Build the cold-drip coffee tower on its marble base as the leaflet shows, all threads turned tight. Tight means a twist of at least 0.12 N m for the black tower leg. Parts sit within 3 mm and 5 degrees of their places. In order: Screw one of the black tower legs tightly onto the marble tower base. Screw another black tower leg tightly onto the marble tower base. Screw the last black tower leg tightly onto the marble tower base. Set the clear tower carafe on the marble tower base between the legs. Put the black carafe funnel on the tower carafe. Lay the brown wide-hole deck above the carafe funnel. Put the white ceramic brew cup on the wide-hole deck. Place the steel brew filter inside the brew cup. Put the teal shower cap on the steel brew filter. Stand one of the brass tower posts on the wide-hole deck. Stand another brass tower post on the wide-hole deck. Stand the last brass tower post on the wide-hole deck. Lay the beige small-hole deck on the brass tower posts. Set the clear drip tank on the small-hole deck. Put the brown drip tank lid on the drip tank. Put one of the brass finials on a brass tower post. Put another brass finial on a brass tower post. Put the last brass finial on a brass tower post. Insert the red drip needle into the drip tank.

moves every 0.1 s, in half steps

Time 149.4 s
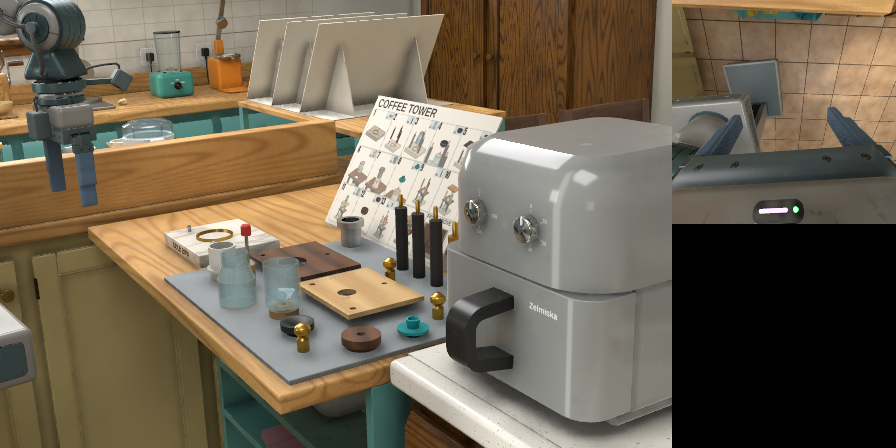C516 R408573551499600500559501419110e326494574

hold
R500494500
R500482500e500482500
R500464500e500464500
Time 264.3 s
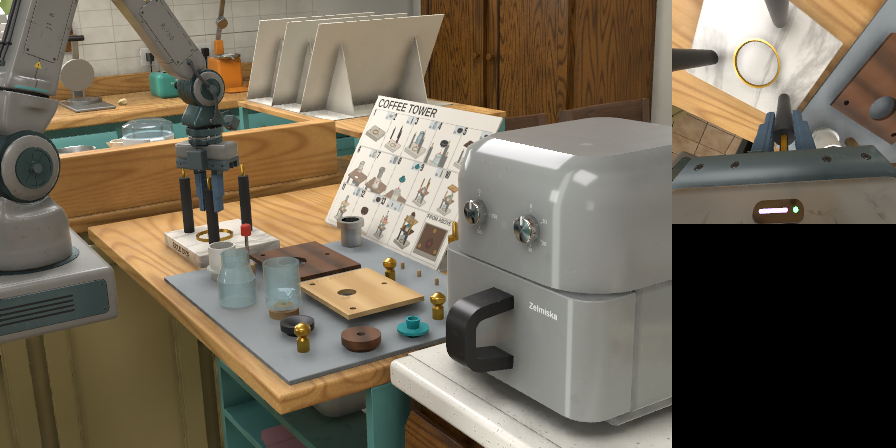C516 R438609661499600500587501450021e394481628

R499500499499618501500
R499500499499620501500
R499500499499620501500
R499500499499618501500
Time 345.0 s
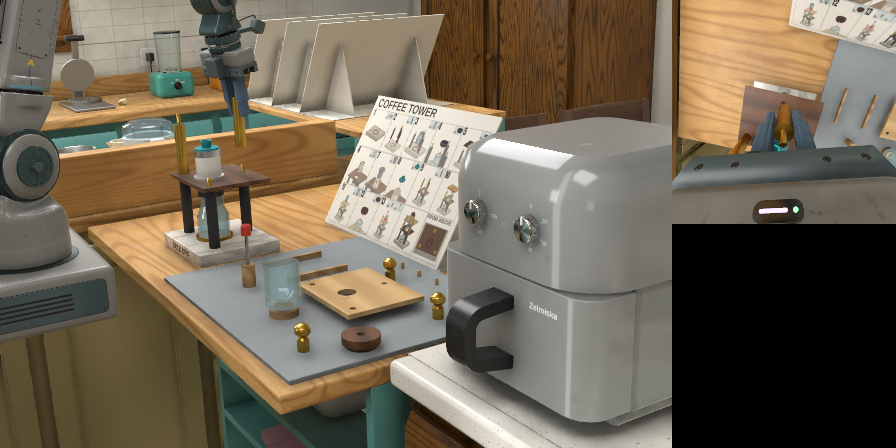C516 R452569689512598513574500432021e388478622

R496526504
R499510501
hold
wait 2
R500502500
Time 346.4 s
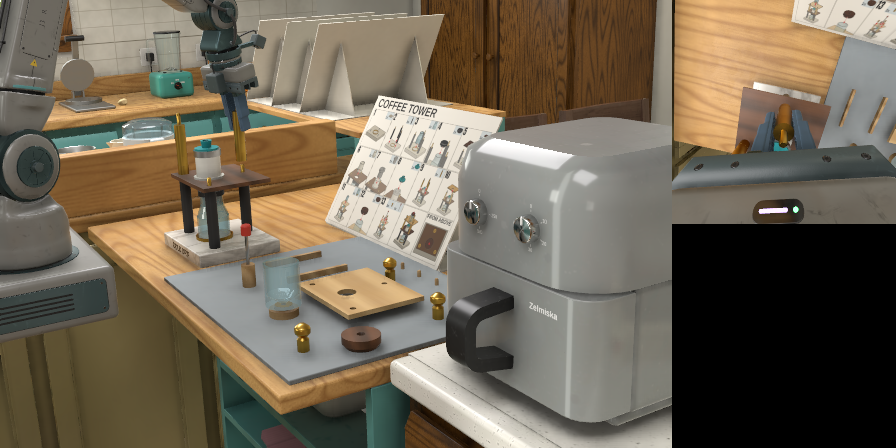C516 R451576690511598513574501432021e390479625

R501512499
R501512499
R500510500
R500510500
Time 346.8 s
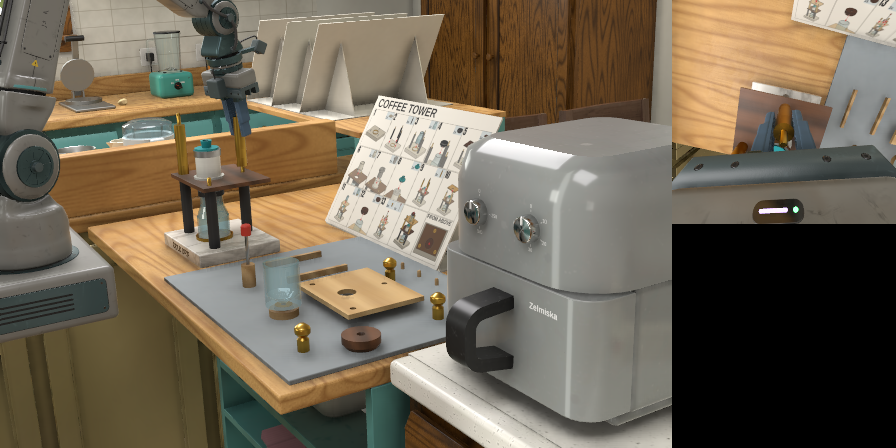C516 R452579690512598513574500432021e390479626

R499512501
R499510501
R499508501e497502509
R499506501
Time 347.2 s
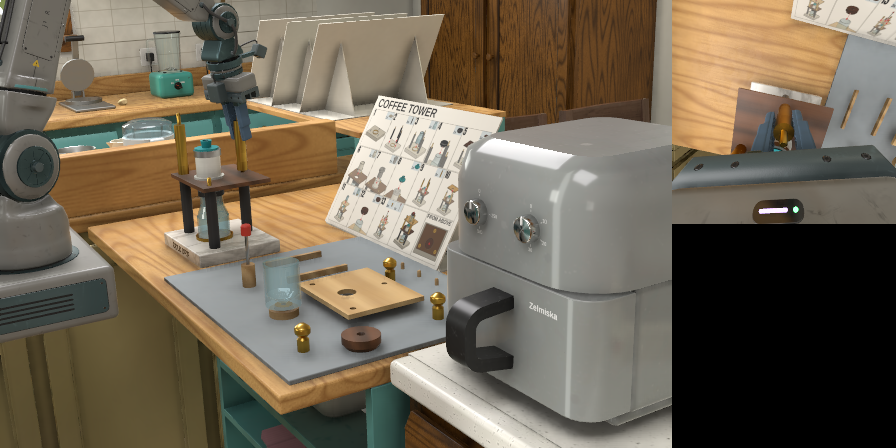C516 R452581690512598513574500432021e391480627

R499506501
R500506500
R500506500
R499506501
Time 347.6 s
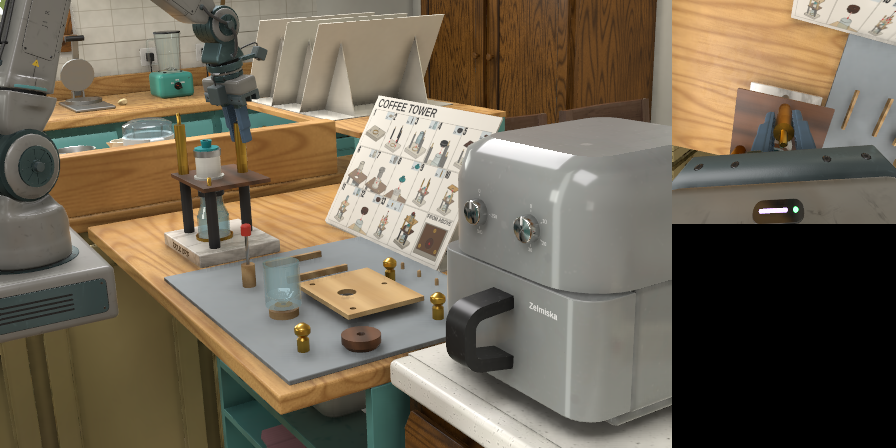C516 R452582690512598513574500432021e391480627

R500500500
hold
hold
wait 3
R499500501500500500513
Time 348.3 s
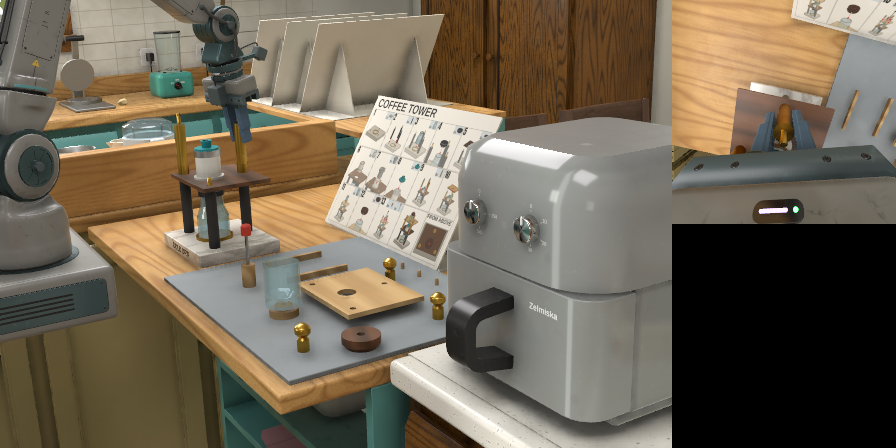C516 R452582690512598513574500432021e391480627

hold
hold
hold
R500488497
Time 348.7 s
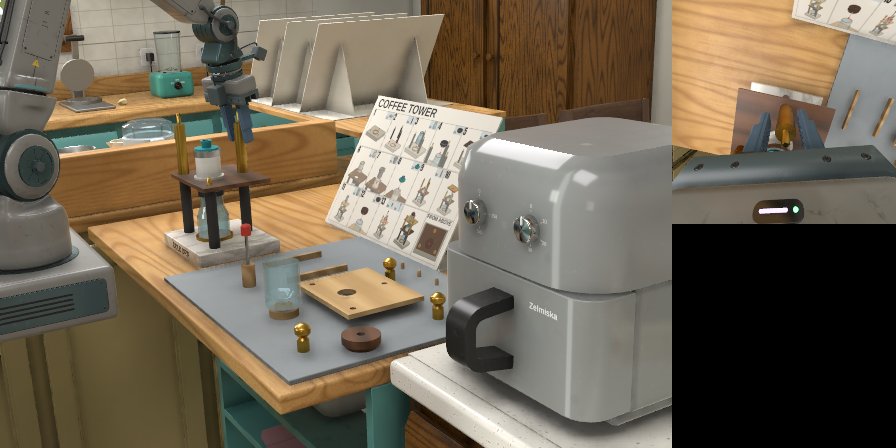C516 R451582690512598513574500432034e391480627

R499466499
R499442499
R500424500
R503420497
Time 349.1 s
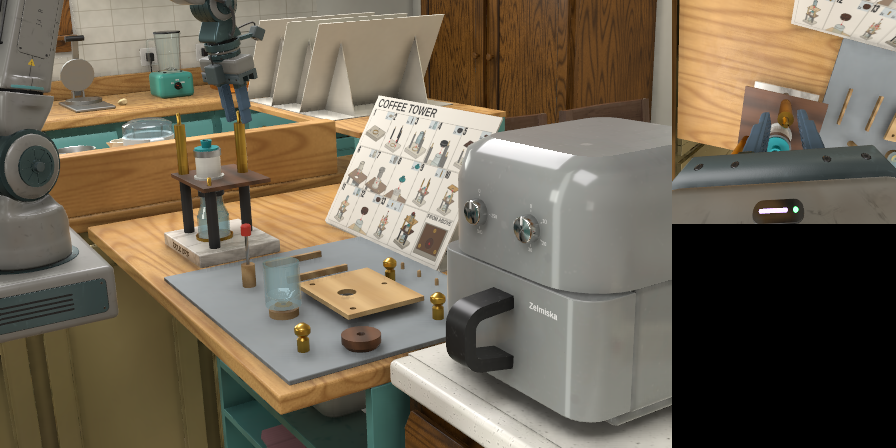C516 R451569690512598513574500432034e388478624

R508422491
R519434480500504500506
R536452463500508500500
R550476445500514500500
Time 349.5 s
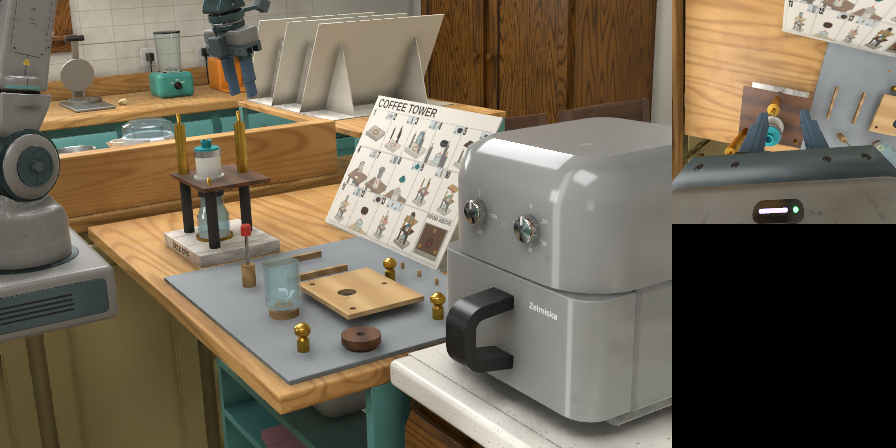C516 R456558685512598513571500430040e386477619

R563498435499518499500
R572514425499520499500
R585528412497522497500
R594534399499524496500
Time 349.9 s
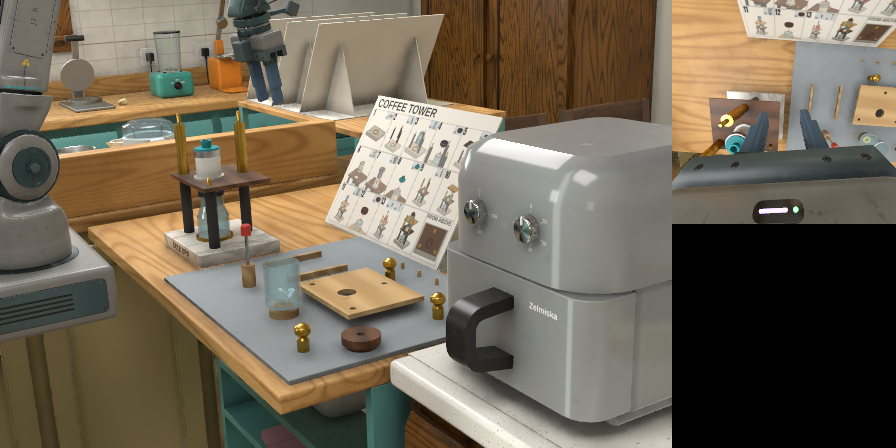C516 R471561669515598510560499420040e390477618

R600536394499524496500
R600534394501524496500
R601534395501526496500
R601536395500526494500
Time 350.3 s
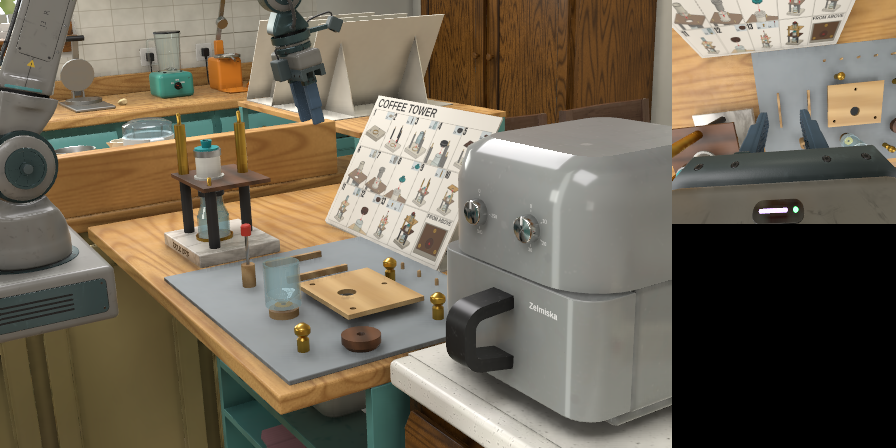C516 R492568647519598507545498411040e399480619

R603536394500526494500
R600536394500524494500
R600534394500524494500
R600534394500526494500
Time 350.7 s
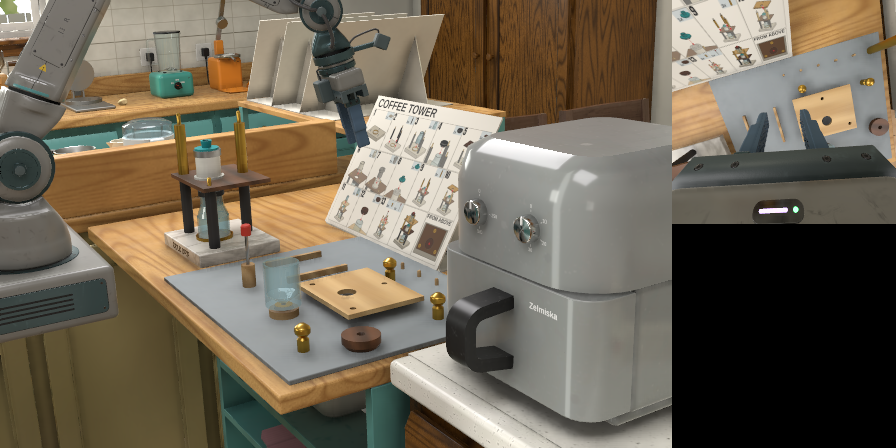C516 R512575626523597504529497405040e413486619

R600534396501526493500
R601534395501526493500e583552486
R600534394501524493500e583560480
R601534395503524494500
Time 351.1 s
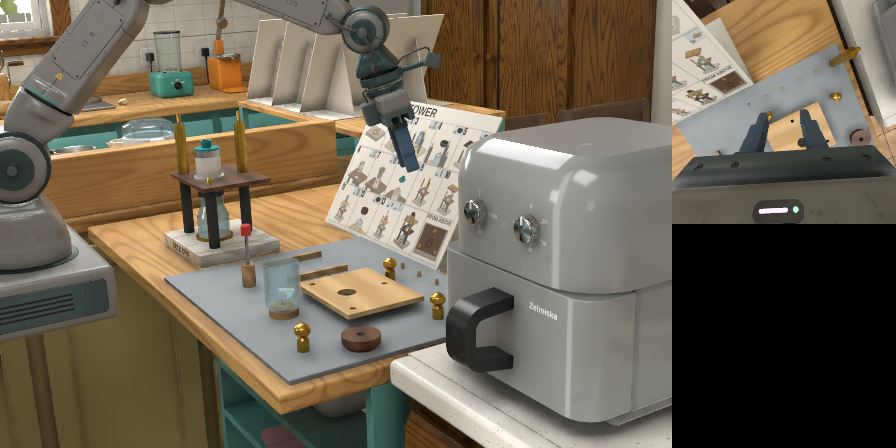C516 R532582605527596500512497401040e430497616

R601534395503524491500
R600534396503524491500
R597534399503524491500
R589532408504522493500
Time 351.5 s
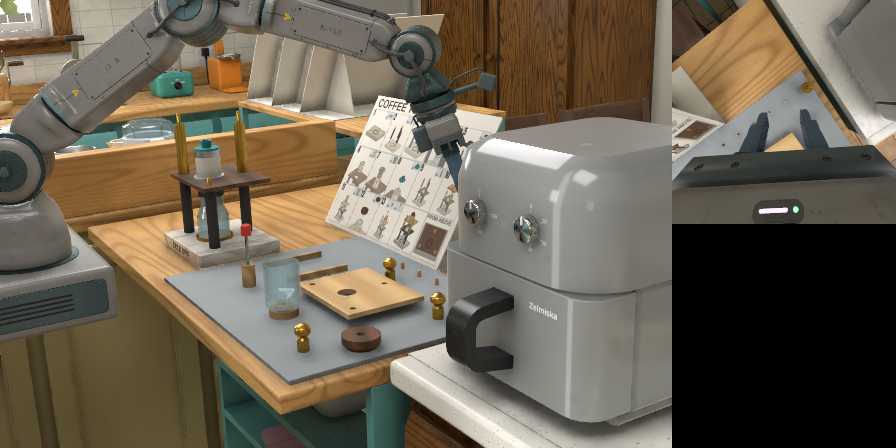C516 R552589584531595497495499400040e447513606

R574532424504520493500
R553532448503514494500
R531536474
R515534490499502499500
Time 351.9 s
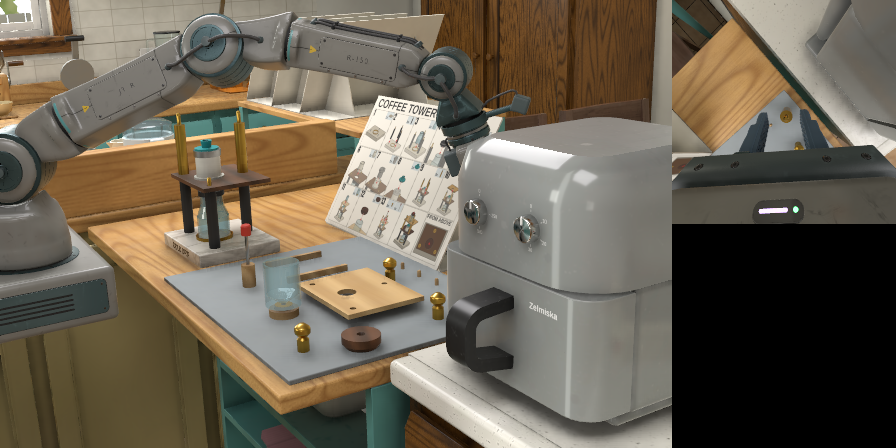C516 R561597574533594496487501401040e456528598

R504520496
hold
hold
hold
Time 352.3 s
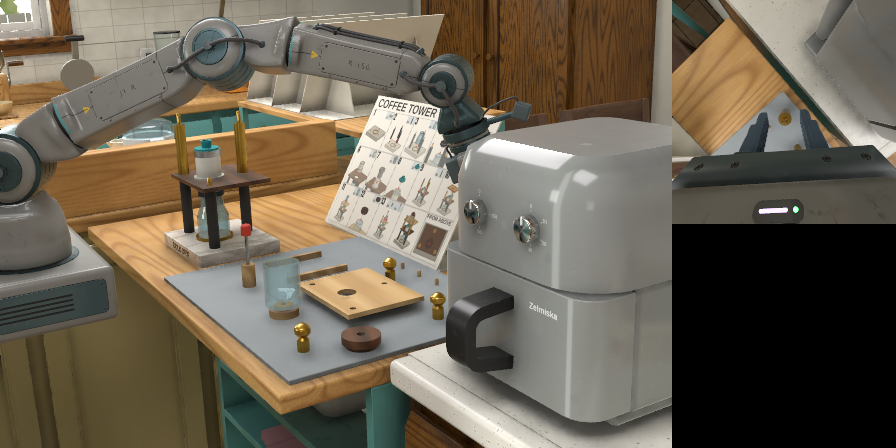C516 R561598574533594496487500401040e457530598

R501522501
R503546503
R503570503
R501576501
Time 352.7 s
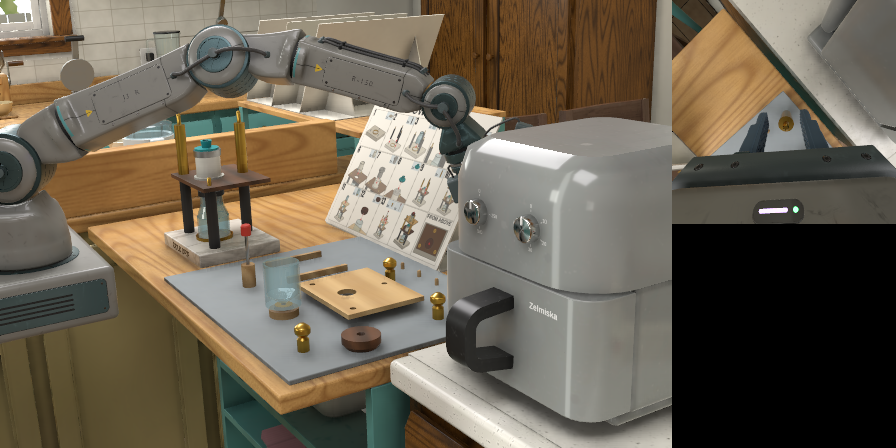C516 R562608574533594496487500401040e458533598

R500572500
R501554499500500497500
R500530500
hold
